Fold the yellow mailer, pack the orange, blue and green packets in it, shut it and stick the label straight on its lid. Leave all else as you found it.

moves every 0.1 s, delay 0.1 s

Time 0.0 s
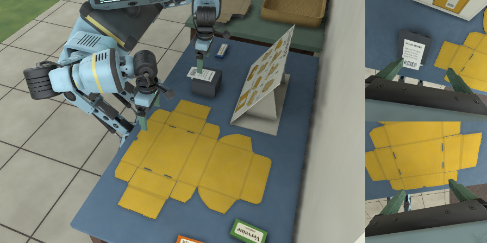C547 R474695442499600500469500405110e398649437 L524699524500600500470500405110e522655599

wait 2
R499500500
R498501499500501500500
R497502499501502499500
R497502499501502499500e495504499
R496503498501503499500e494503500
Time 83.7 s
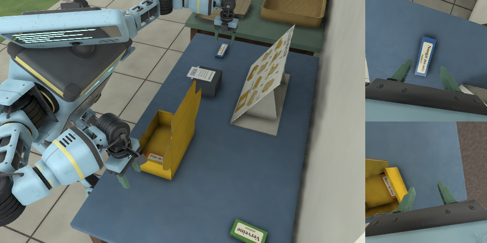C547 R462709390512599494457500410057e395659344 L555727607500600500594500466071e478672609

hold
hold
hold
L499520500499501500500
L497538501499502499500
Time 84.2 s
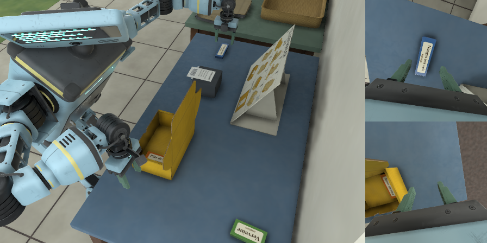C547 R462709389513599494457500410057e395659344 L555728607500600500594500466071e478672609

L498535502
L499522500500501500484
L500510499
hold
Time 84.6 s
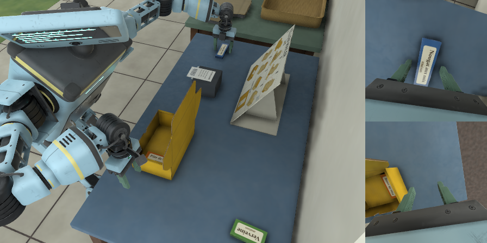C547 R462709389513599494457500410057e395659344 L554741608500600500593500464065e478673608

hold
L500500501500500500472
hold
hold
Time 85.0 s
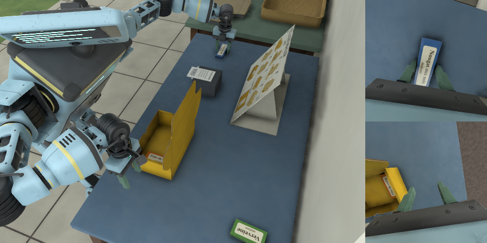C547 R462709389513599494457500410057e395659344 L554741608500600500593500464040e478673608

hold
L501497499
L503486497
L505473494
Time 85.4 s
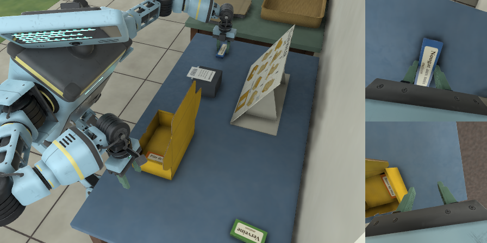C547 R462709389513599494457500410057e395659344 L555738607500600500593500464039e478673608

L507463481
L509459468e509492495
L508460460500506500500e511490493
L504463456500513500500e512490491
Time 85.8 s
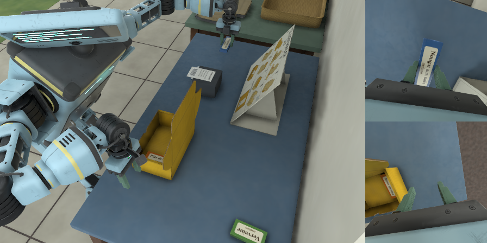C547 R462709389513599494457500410057e395659344 L558721595500600499592499460039e482670606

Re500499501 L498469453500518500500e510492492
L494474450500522500500e509494491
L489480447500524501500e509494491
L486485446500524501500e509494492
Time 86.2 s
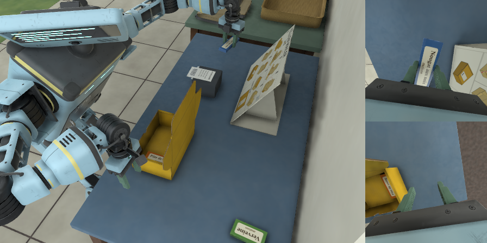C547 R462710389512599494457500410057e395659344 L556710573500600500575500433039e486667603

L482489447500524500500e507494493
L479493447499525500500
L476496447499525501500
L474498448500524501500
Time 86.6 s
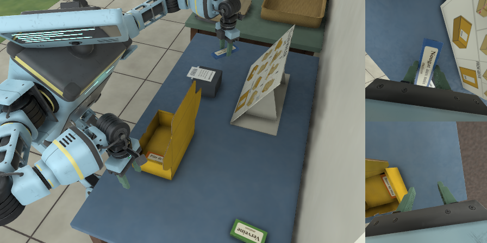C547 R462709389513599494457500410057e395659344 L547706549500600500545500410039e490665599

L470500451500524500500
L465500454499524500500
L460501459500524501500e507495492
L457502462500524501500e507494492
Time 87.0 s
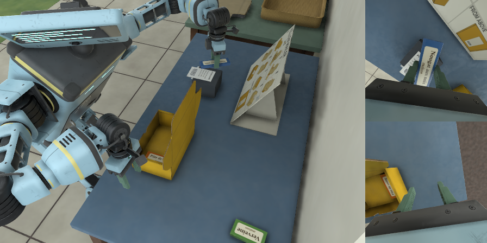C547 R462709389512599494457500410057e395659344 L532706529500600500509500400039e494663595

L455502464499524501500e508495490
L454502465499524501500e510494487
L456502463500522500500e515492480
L459503459500519500500e520491471
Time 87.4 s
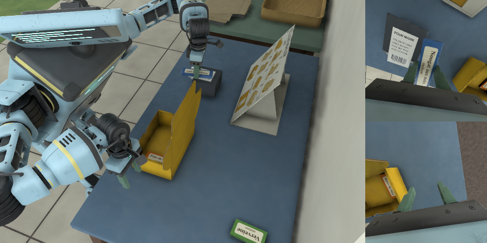C547 R462709389513599494457500410057e395659344 L512707513500600500473500404039e499660588

L465504454500511501500e524490461
R500500500 L471504450e525489452
L477505447e523489445
L481505446e520493443
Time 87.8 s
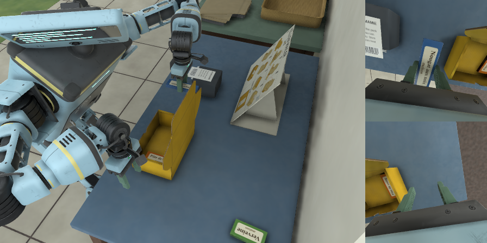C547 R462709389512599494457500410057e396659344 L499709492500600501464501407039e510655567

L483505445e515494440
L483506444e510495439
L484511446499500500500e506500442
L487515451e503506449
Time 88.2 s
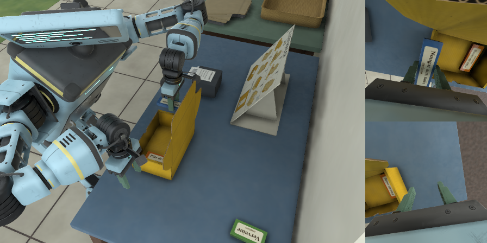C547 R462709389512599494457500410057e396659344 L491712468500600501463501407039e514653541

L493511470e501505470
hold
L501500499
hold
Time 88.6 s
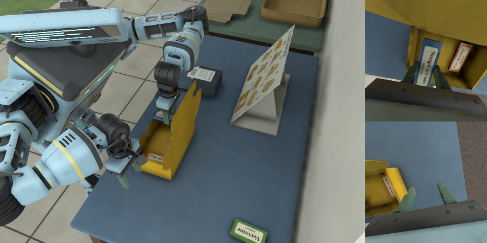C547 R462709390513599494457500410057e395659344 L489715460500600500464500407039e515655533

L501502499
L504514495
R502498497500500500529 L506528491500501500500
R512489483 L506540492
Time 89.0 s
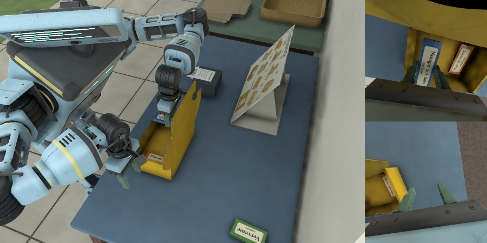C547 R462709389513599494457500410061e395659344 L491722458500600500463500407039e515659530

R522480468 L505545495
R532481465 L503537498
R539488469 L502524500
R546498476 L501514501
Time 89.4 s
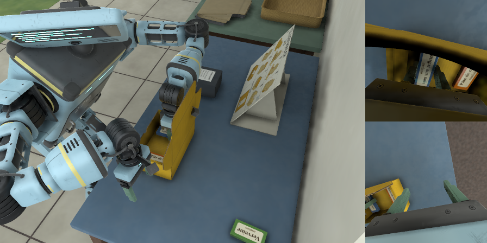C547 R476702375512599494457500410086e400658345 L492738457500600500463500407039e516668529

R550506483 L500507500500500500510
R552511487
R552513490499500498500e538504517 L500500500
R552514491496501493500e531503516
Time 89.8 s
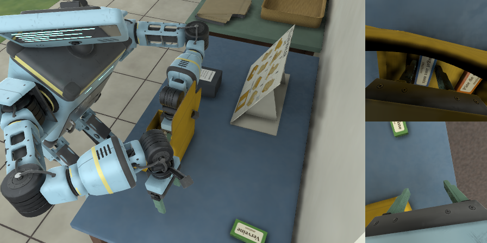C547 R498706368513599494457500410086e417659351 L492740457500600500463500407049e516669528

R552514490494501488500e525505512 L499497501e501496502
R552513490492501485500 L499480500e499484501
R552514490492501484500 L498462500
R552514491492501484500 L496452502
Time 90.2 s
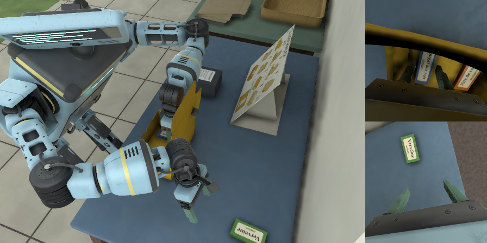C547 R520712364531594484456500410086e427662358 L492731457500600500463500407049e516664529

R552514491492501484500 L495452506
R553514491492501483500 L500466520500501499500
R552515491492501484500 L506483535499501498500
R545521493494500489500 L508492541499501498500e498494544
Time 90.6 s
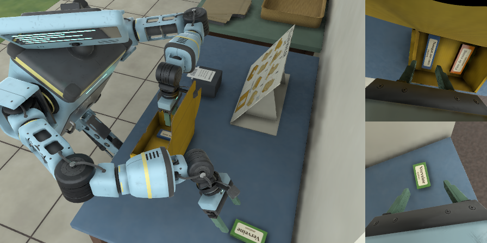C547 R543718359551582474454500411086e438670366 L492716466501600499462500407049e515657539

R537526495e529518532 L508493541499502497500
R522519497499500498500 L507493541499502496500
L508493542498502496500
R501501501 L508492543498502496500
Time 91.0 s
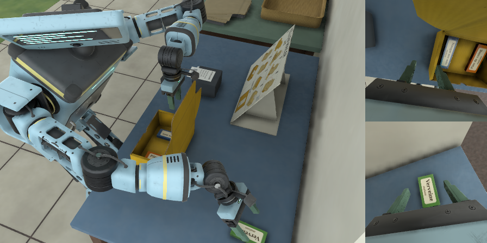C547 R553726358554579472454500411086e446675375 L495713484507600496459499409049e512656560

L508492543499501496500
L508493542499501497500
L508493540500501498500e477505545
L505495526500501499500e483502528
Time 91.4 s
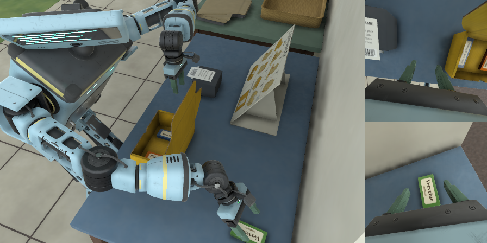C547 R553726358555579472454500411086e446675375 L499709503512599494458499409049e503659582

hold
hold
hold
R500521500
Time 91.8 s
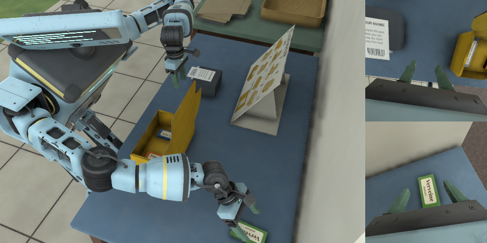C547 R553726358555579472454500411086e446675375 L499709505512599494457499410049e501659584

R501540500 L500500501
R501538500
R500523500
R500510500
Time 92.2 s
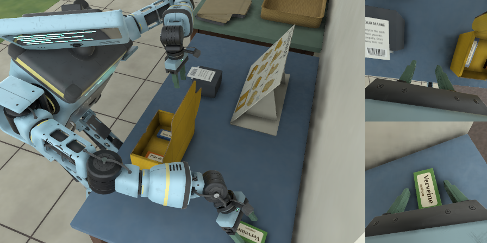C547 R553740358555579472454500411086e447683378 L499709505512599494457500410049e501659585

R500503500
hold
R500501500500500500484
hold
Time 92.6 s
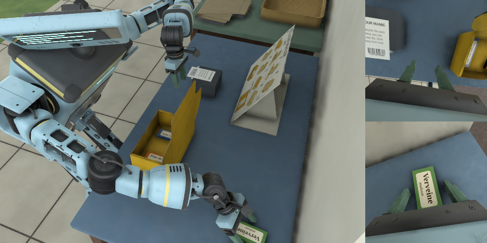C547 R553740358555579472454500411086e447683378 L499709505512599494457500410049e501659585

hold
hold
R500501499
R500501499500500500472
hold
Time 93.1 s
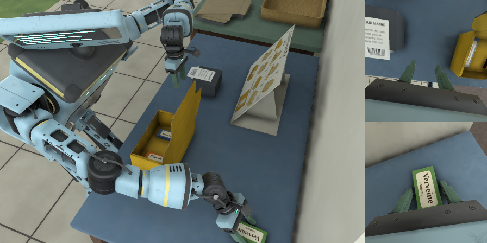C547 R553740358555579472454500411064e447683378 L499709505512599494457499410049e501659585

hold
hold
R496490500
R490470501e489479481
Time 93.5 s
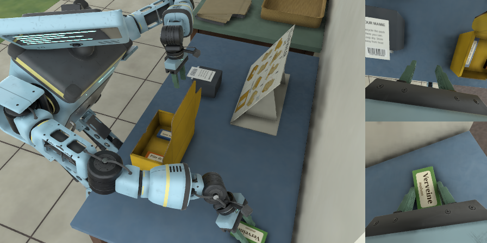C547 R553740358555579472454500411054e446683376 L499709505512599494457499410049e501659585

R480457502501499500500e479469470
R467462504501499502500e470473465
R458470505502499503500e465478465
R455472505503499504500
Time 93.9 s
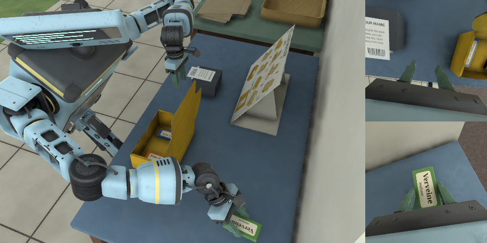C547 R542725359554580472455500411054e434671362 L499709505512599494457499410049e501659585

R453473505503499506500
R453474505502499506500
R454474505502499506500
R454474505503499506500e467483484 Le500500500
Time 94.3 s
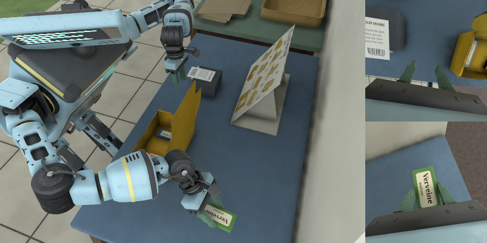C547 R521713361549584476456499410054e419664352 L499709505512599494457499410049e501659585

R453475507503499506500e466485486
R452477509503499506500e467488488
R452482513503499506500e468490490
R452487518503499505500e470492492
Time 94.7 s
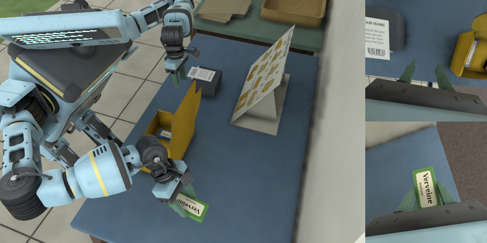C547 R501702364542588480457500410054e404658346 L499709505512599494457499410049e501659585

R452492522502499505500
R453496525502499506500
R454499527503499506500
R454500528503499506500
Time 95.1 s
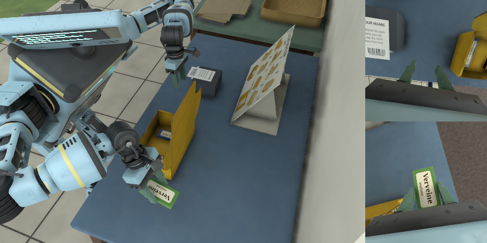C547 R480699374536592483459499409054e393658344 L499709505512599494457499410049e501659585

R458501532503499506500e487495499
R466502539503499506500
R481503545503499506500
R499504550503498506500
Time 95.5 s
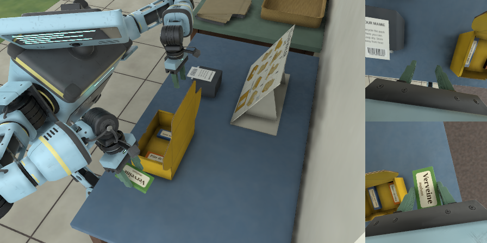C547 R463700389528595487460500409054e393655344 L499709505512599494457500410049e501659585

R513505551502498506500e552485517
R520506550502499505500e555486523
R522505549503499504500e553491527
R523505548503499505500e550494529
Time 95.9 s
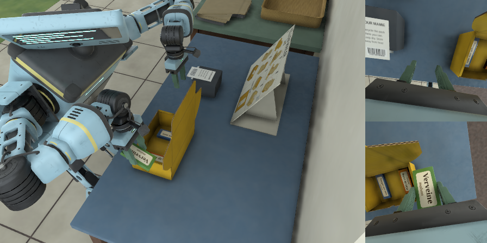C547 R469702411520597490461499408054e417650354 L499709505512599494457500410049e501659585

R523505548503499504500e547496532
R523506549502499503500e544497535
R522508546
R520513542
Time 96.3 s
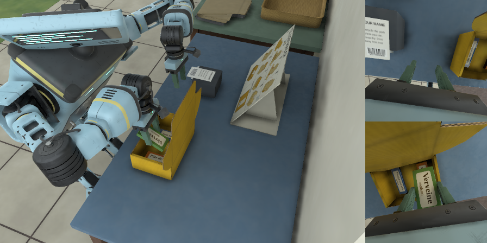C547 R479704432514599494463499407054e436648369 L499709505512599494457500410049e501659585

R515513531501500500500
R507507514
hold
hold
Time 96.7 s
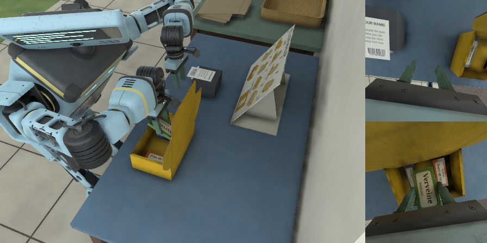C547 R484709443514599494462500407054e443650376 L499709505512599494457500410049e501659585

hold
hold
R499522502
R500545503e508521502
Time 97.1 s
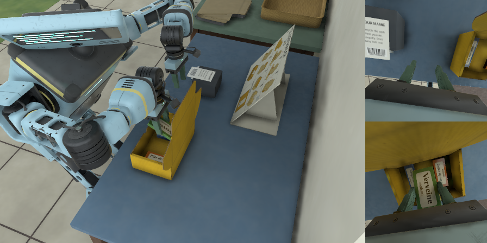C547 R484709443515599494463500407054e443652376 L499709505512599494457499410049e501659585

R508550499e508524502
R515543495
R512532495
R504522498
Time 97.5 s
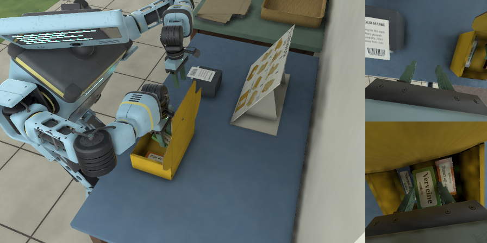C547 R488730442514599494463500407054e447662377 L499709505512599494457499410049e501659585

R498516501
R495514502
R495517502500499501500
R497516501
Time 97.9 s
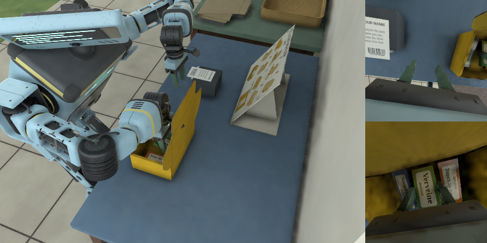C547 R487736442516599494463500407055e447666377 L499709505512599494457500410049e501659585

R498509500
R499503500
R500503499
R500504499501500501510
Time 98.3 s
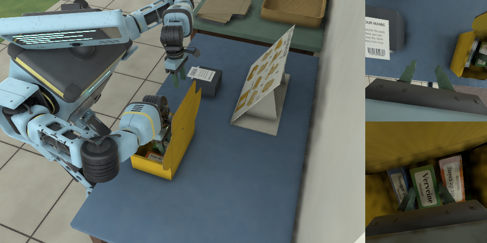C547 R486739443516599494463500407054e447667377 L499709505512599494457500410049e501659585

R500504499500500501509
R500502500500500501500
hold
hold
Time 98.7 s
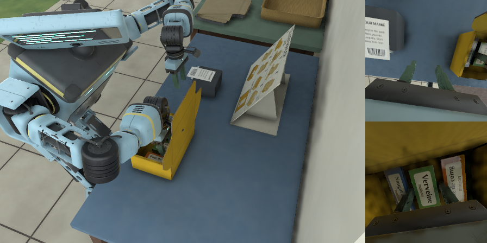C547 R486740443515599494463500407063e447668377 L499709505512599494457499410049e501659585

hold
R500497500
R499480500e498486499
R498462501e496476498
R496451502e494472498
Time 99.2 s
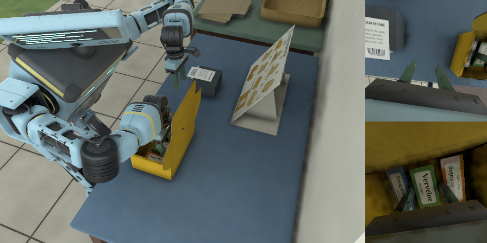C547 R486734443515599494463500407063e446662377 L499709505512599494457499410049e501659585

R493451499e492471498
R488466482
R482485463500501501500
R481492453501502501500
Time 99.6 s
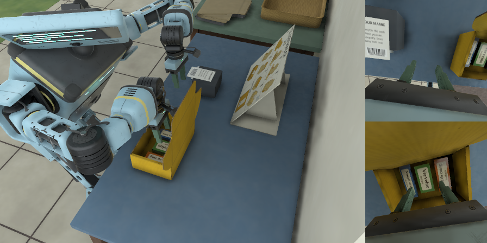C547 R482717438515599494463500407063e438654369 L499709505512599494457499410049e501659585

R479493451500502501500
R479493451500502501500e456499466
R479493451500502501500e452499468
R479493450500502501500e451503472
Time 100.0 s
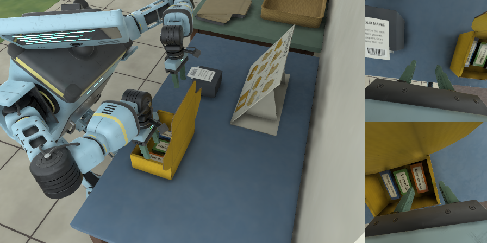C547 R473713416514599495460501408063e419654354 L499709505512599494457499410049e501659585

R479493450500503501500e450504476
R480492450
R481492454
R488496472
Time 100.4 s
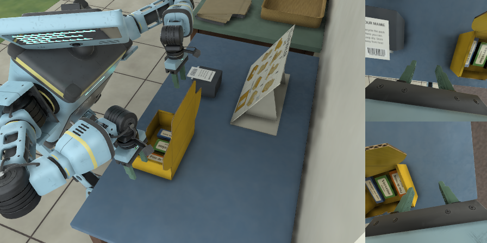C547 R464710394513599495458501409063e397657345 L499709505512599494457499410049e501659585

R496499491
hold
hold
B499500500
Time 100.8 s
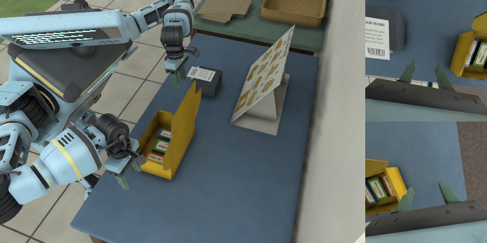C547 R462709389513599494458500409063e395658344 L499709505512599494457499410049e501659585

R500500500500501500500 B491498502
B478494505
B464491508
L496498501500500499500 B453488511
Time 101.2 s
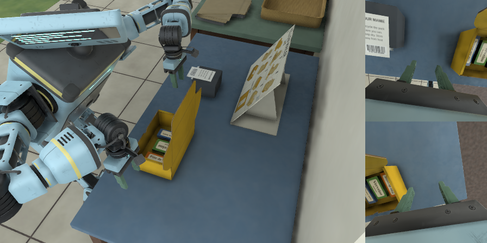C547 R457710391512599494458500409063e388658346 L493709507511599494458499409049e491659588

B447486513
L499500500 B446486513
B450487511
B459489509
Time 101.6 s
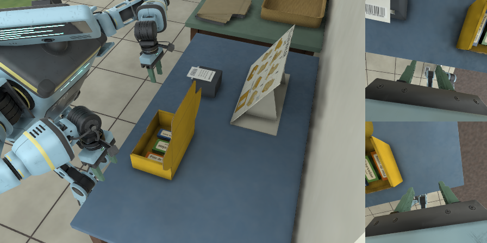C547 R437709399513599495461500408063e370658350 L468709516512599495462500408049e464659596

B472492507
B487497504
hold
hold
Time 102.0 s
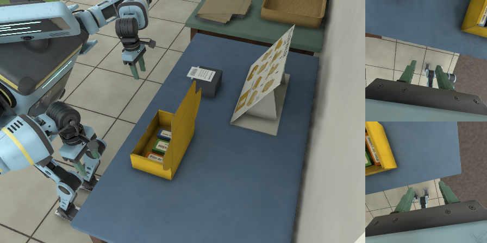C547 R427709401513599495463500407063e364658352 L456709519513599495463500407049e454659599

hold
hold
hold
hold
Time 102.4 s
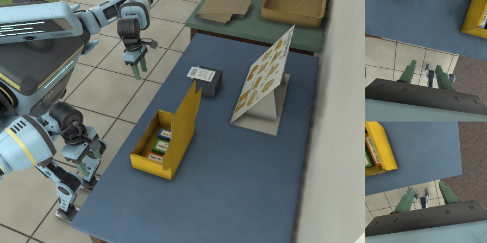C547 R428709401513599495463500407063e364658352 L458709519512599495463500407049e455659599

hold
hold
R511494497501495498477 L513493490500495501491
R523489495502489496500 L527486480499489503500
R527488494504479492500 L532484477498479505500
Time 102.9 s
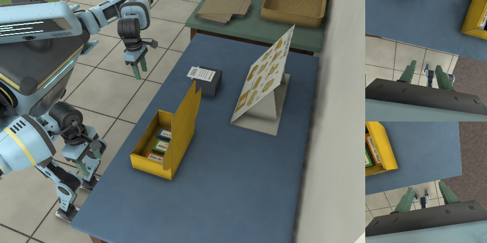C547 R431707401515599497468502405050e365658352 L461707516512599495468499405041e458657594

R527488494505470487500 L531484477497469507500e512489477
R526487494506465485500 L530483477496464507500e511489475
R526487494506464485500 L530483477496464507500e510491476
R527488494506464485500 L531484478496464508500e509492476
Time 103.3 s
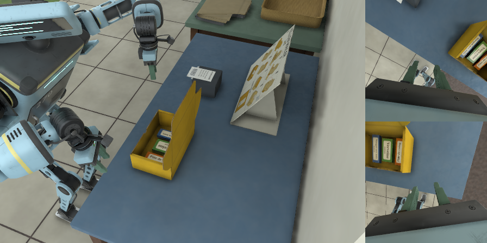C547 R443702398530594516514512402040e361662350 L475700506503600494515494401040e463653583

R527487494506465485500 L532484478496464508500e508491476
R526487494506465485500 L531484477496464508500e508492474
R526487494506464484500 L531483477496464508500e506491475
R527488495506464485500 L531484478497464508500e506494474
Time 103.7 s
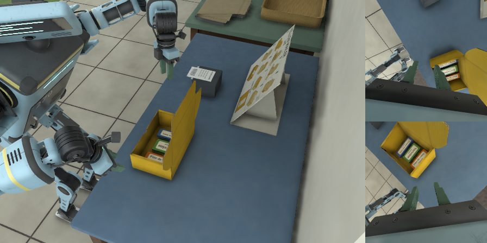C547 R455696395534584543565512425040e365666351 L489692496495599488566494425040e466649572

R527488495505466486500 L531484478497466507500e505493473
R526488495504475489500 L531484478497475505500
R526489495502485493500 L530485478498485502500
R527494495501493496500 L527492479
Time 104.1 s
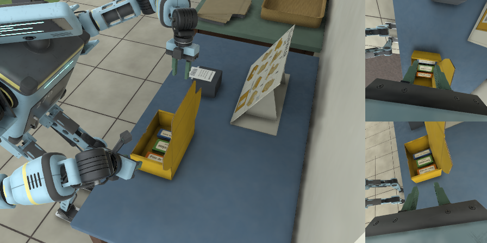C547 R467691393525574563592502460040e380668356 L503685486492598481592500461040e468646559

R528500495 L525499482500499500500
R529502496 L525503484
R527502497e527494518 L522503485
R516501498e515494511 L513502490
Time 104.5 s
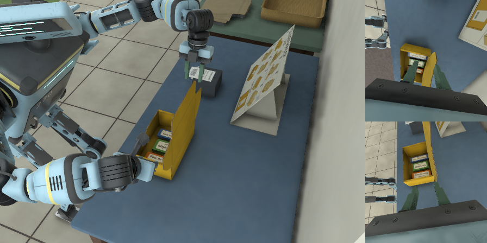C547 R479691391524573564593500464040e392667364 L514684478491598481593501464040e469647543

R505500499
L500499500500500499500
hold
hold
